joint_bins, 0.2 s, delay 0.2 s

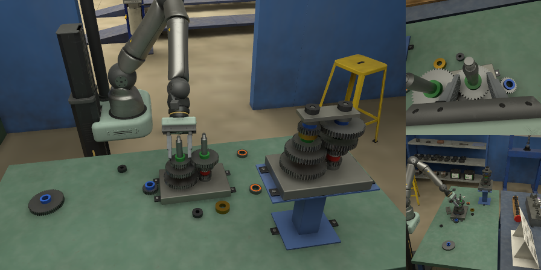R joints 2 33 -65 130 5 -1 39, 225 -471 138, -10 -70 -71, -99 13 1, 51. Torso joints 475. Base. Camera 170 -1362 797, 12 83 -55, 99 -16 -2

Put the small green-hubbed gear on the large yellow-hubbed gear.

108 127 115 134 130 131 129 119 128 128 128 128
